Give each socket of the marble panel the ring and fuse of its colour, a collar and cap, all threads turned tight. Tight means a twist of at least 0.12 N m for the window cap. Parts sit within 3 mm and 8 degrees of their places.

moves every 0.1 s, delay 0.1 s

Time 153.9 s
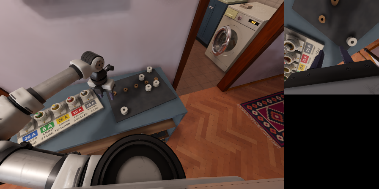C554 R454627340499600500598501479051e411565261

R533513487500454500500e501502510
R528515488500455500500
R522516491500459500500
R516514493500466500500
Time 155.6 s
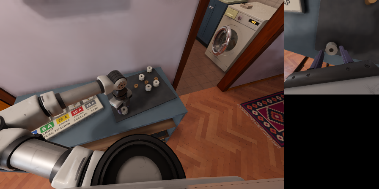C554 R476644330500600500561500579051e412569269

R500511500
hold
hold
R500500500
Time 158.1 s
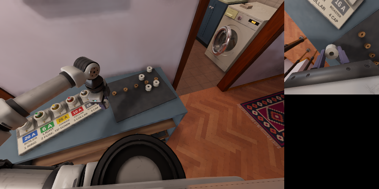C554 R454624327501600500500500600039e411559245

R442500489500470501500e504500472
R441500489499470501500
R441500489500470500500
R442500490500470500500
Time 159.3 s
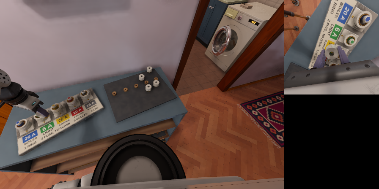C554 R379625313501600500402501522039e413561230

R444499490500471501500
R450499492499474501500
R458500493499478501500
R469500496500484501500
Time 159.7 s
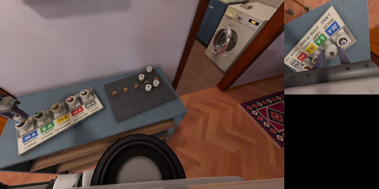C554 R358625310501600500401501485039e411563237

R480500497500490501500
R491500499500495500500
hold
R500500501
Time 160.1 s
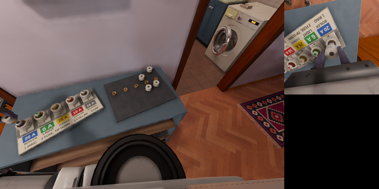C554 R347625308500600500407500464039e410564243

hold
R500501500
R500507500500498500500
R500513500500496501500
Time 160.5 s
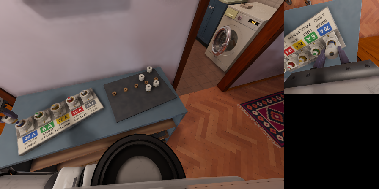C554 R346625308500600500407500464039e410564244

R500518501500494501500
R500520500501495500500
R500517500501497500500
R500512500
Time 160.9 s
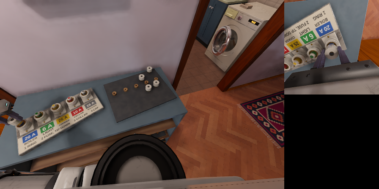C554 R346633308500600501410500457039e410567243

R500506500
hold
hold
R500503500500525500500
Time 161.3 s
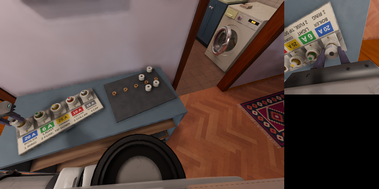C554 R346634308499600501410500457039e410569243

R500504500500549500500
R500504500500562500500
R500504500500563500500
R500504500500564500500
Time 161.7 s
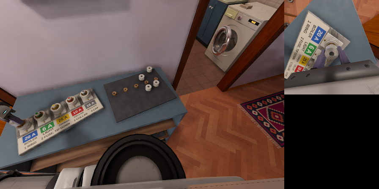C554 R346635308500600501400499510039e410569243

R501504500500564500500
R501504500500564500500
R501504500500564500500
R501504500500564500500
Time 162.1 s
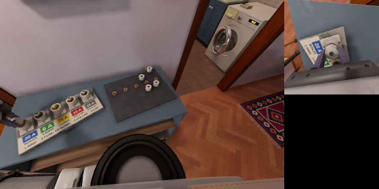C554 R346635308500600501455499589039e410570243

R501504500500564500500
R501504500500564500500
R501504500500564500500
R501504500500564500500
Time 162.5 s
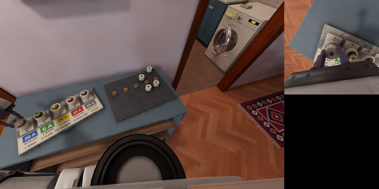C554 R346635308500600501541499591039e410571243

R501504500500564500500
R501504499500564500500
R501504499500564500500
R501504499500563500500
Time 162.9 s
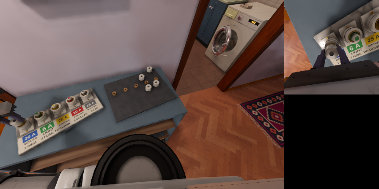C554 R346635308500600501594500535039e410572243

R501504499500563500500
R500504499500564500500
R500504499500564500500
R500504499500564500500
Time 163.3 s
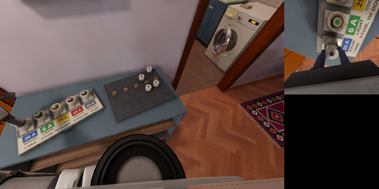C554 R346635308500600501580501440039e409573243

R500504500500564500500
R500504500500564500500
R500504500500564500500
R500504500500564500500
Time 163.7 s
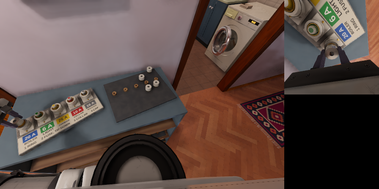C554 R346635308499600501514501401039e409573243

R500505500500559499510
R500504500500539499509
hold
hold
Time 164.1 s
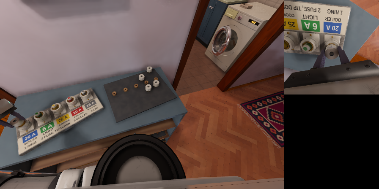C554 R346635308500600501440500420044e409574243

R500501500500497500500
R500500500500476500500
R500500500500453500500
R500500500500440500500
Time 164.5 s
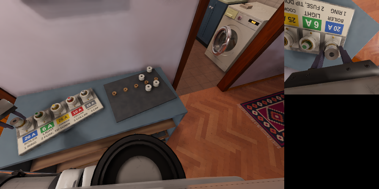C554 R346636308500600501459501409048e409574243

R500500500499438500500e500503501
R500500500499438500500
R500500500500438500500
R500500500500437501500
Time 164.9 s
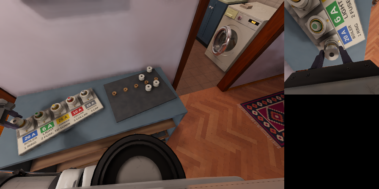C554 R346636308500600500543500410048e409575243

R500500500500437500500
R500500500500437500500
R500500500500438500500
R500500500500438500500
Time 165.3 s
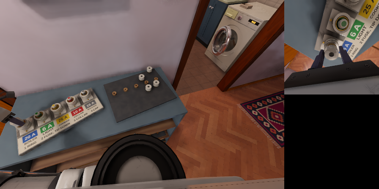C554 R346636308500600500597500477048e410574243

R500500500500438500500
R500500500500437500500
R500500500500437500500
R500500500499438500500
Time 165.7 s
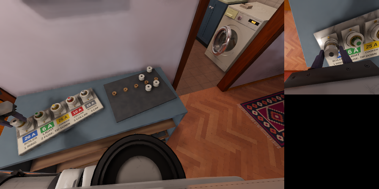C554 R346636308500600501579499561048e410573243

R500500500499438500500
R500500500500438501500
R500500500500437501500
R500500500500437500500
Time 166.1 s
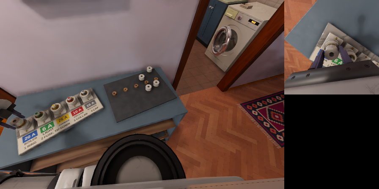C554 R346636308499600501503499600048e410572243

R500500500500438500500
R500500500500438500500
R500500500500438500500
R500500500500437500500
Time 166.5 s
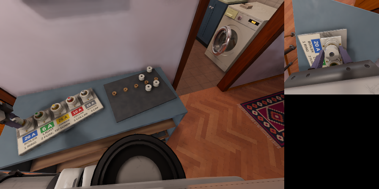C554 R346636308500600501425499566048e410571243

R500500500500437500500e500499500
R500500500500438500500
R500500500500442500483
R500499500500462500500
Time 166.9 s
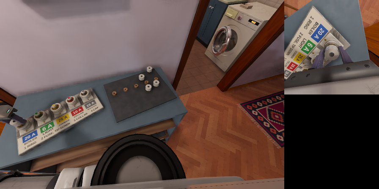C554 R346636308500600501401500484048e410570243

hold
hold
hold
hold
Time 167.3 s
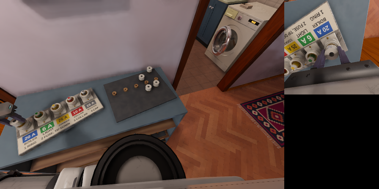C554 R346636308500600501408500462039e410570243

R500501500500500500491
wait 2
R500501500500524500500
R500501500500549500500
R500501500500562500500
R500501500500562500500
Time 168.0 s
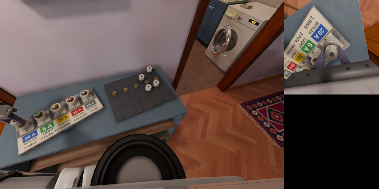C554 R346636308500600501400499504039e410570243

R500501500500562500500
R501501500500563500500
R501501500500563500500
R501501500500563500500
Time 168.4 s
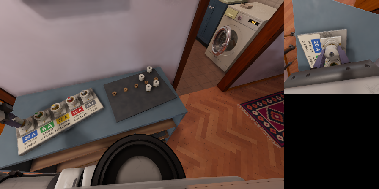C554 R346636308500600501440499580039e410571243

R501501500500563500500
R501501500500563500500
R501501500500562500500
R501501500500562500500
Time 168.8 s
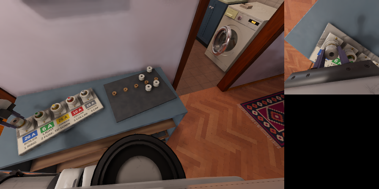C554 R346636308500600501525499597039e410572243

R501501500500563500500
R501501500500563500500
R501501500500563500500
R501501500500563500500
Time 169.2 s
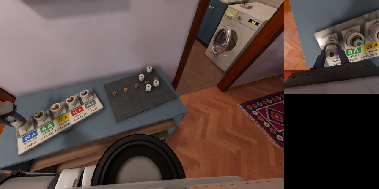C554 R346636308500600501591500542039e410573243

R501502499500563500500
R500502499500563500500
R500502500500562500500
R500502500500562500500
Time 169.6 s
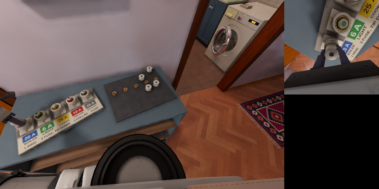C554 R346637308500600500590501456039e410573243

R500502500500563500500
R500502500500563500500
R500502500500563500500
R500502500500562499500
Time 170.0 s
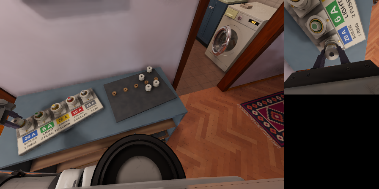C554 R346637308499600500522501403039e409574243

R500502500500562499500
R500502500500559500510
R500502500500539500509
hold
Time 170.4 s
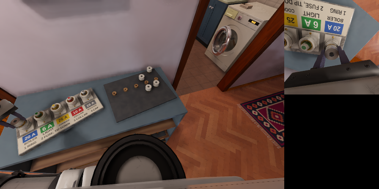C554 R346637308499600501442500418039e409574242

hold
R500500500500496500500
R500499500500475500500
R500499500500453500500
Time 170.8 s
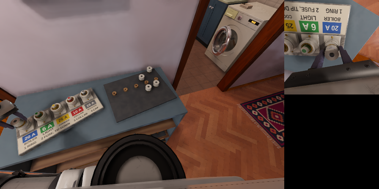C554 R346637308500600501442500419048e410575242

R500500500500440500500
R500500500500438500500e499503501
R500500500500437500500
R500500500500437500500
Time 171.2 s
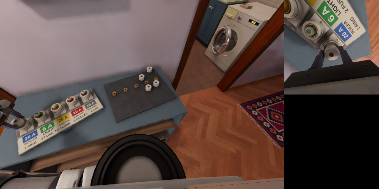C554 R346637308500600500510500400048e410575242

R500500500500438500500
R500500500500438500500
R500500500500438500500
R500500500500437500500
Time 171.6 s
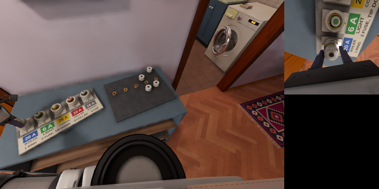C554 R346638308500600500589500454048e410575242

R500500500500437500500
R500500500500438500500
R500500500500438500500
R500500500499438500500
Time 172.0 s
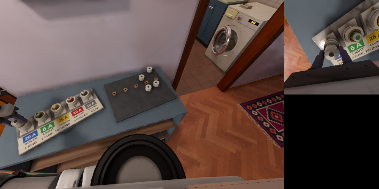C554 R346638308500600501592500540048e410575242

R500500500499437500500
R500500500500437500500
R500500500500438501500
R500500500500438501500
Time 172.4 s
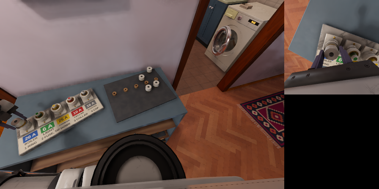C554 R346638308500600501527499596048e410574243

R500500500500438500500
R500500500500437500500
R500499500500437500500
R500500500500438500500
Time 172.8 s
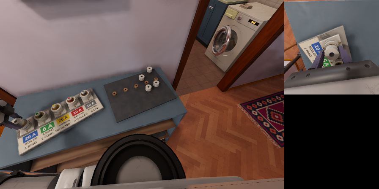C554 R346638308500600501442499582048e410573243

R500500500500438500500
R500500500500438500500
R500500500500437500500
R500500500500441500483
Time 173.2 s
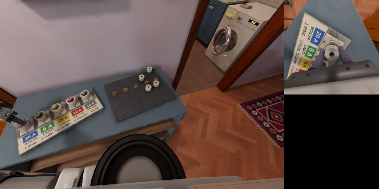C554 R346638308500600501402499518048e410571243

R500500500500462500500
R500500500500485500500
hold
hold
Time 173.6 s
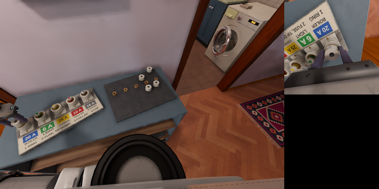C554 R346638308500600501407500463048e410571243

hold
hold
hold
hold
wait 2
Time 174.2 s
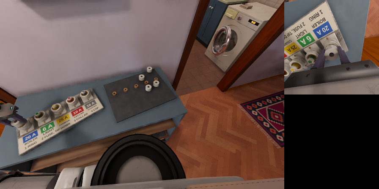C554 R346638308500600501407500463039e410571243

hold
R500500500500525500500
R500500500500549500500e500506499
R500500500500561500500
R500500500500562500500
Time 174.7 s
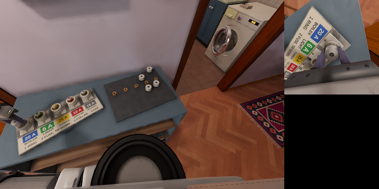C554 R346638308500600501400500495039e410571243

R500500500500562500500
R501500500500562500500
R501500500500562500500
R501500500500562500500
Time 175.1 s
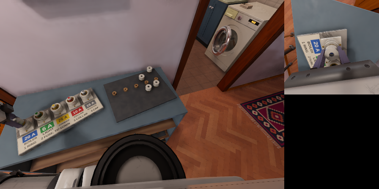C554 R346637308500600501441499581039e410572243

R501501500500562500500
R501501500500563500500
R501501500500563500500
R501501500500562500500
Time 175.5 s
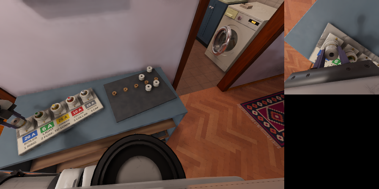C554 R346637308500600501525499597039e410573243

R501501500500562500500
R501501500500562500500
R501501499500563500500
R501501499500563500500
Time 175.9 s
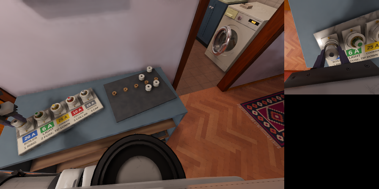C554 R346637308500600501585500552039e410574243

R501501499500562500500
R501501499500562500500
R500501500500562500500
R500501500500562500500
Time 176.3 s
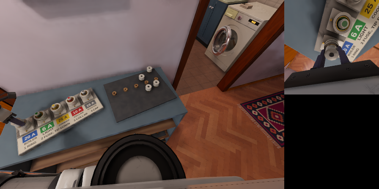C554 R346638308500600501594501467039e410574242

R500501500500562500500
R500501500500562500500
R500501500500562500500
R500501500500563500500
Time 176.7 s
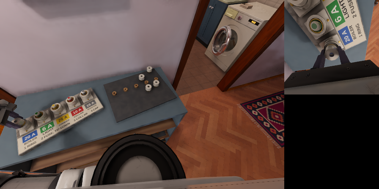C554 R346638308500600501534501406039e410575242

R500501500500563500500
R500501500500558500510
R500501500500538500509
hold
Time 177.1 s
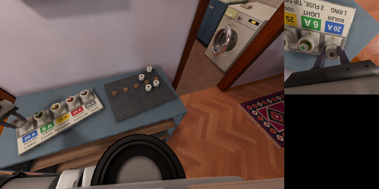C554 R346638308500600501451500413039e410575242

hold
hold
hold
R500500500500496500500
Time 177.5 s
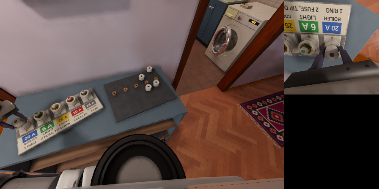C554 R346638308500600501439500420048e410575242

R500500500500476500500
R500500500500454500500
R500499500500441500500
R500500500500439500500
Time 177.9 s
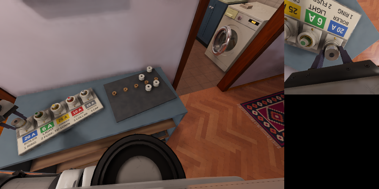C554 R346638308500600501478500402048e410575242

R500500500500438500500
R500500500500438500500e499503501
R500500500500439500500
R500500500500439500500
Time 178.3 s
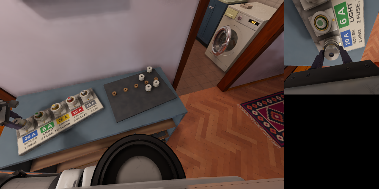C554 R346638308500600500561501421048e410575242

R500500500500438500500
R500500500500438500500
R500500500500439500500
R500500500500439500500
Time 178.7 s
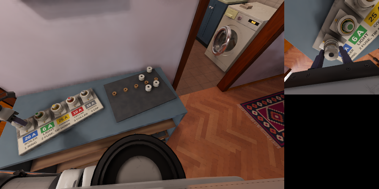C554 R346639308500600500600500496048e409576243

R500500500500439500500
R500500500500438500500
R500500500500438500500
R500500500499438500500
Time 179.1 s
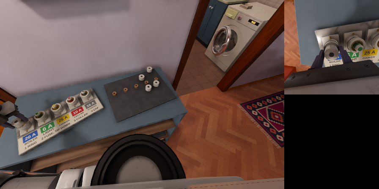C554 R346639308500600501568499574048e410575243

R500500500499439500500
R500500500500439500500
R500500500500439501500
R500500500500438501500
